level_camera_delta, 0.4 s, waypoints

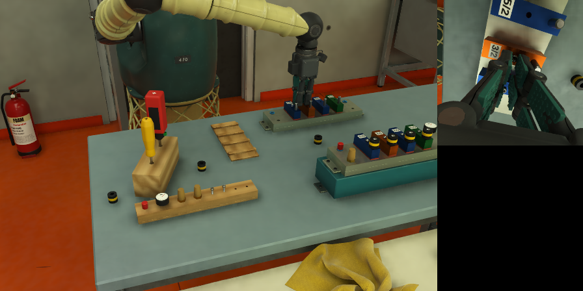R 253 599 1256, 0 100 0, 27 0 -96, 8. Base. Camera 677, -1 52 85, 100 2 0

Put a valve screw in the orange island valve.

R500502499500500500515 B500500500
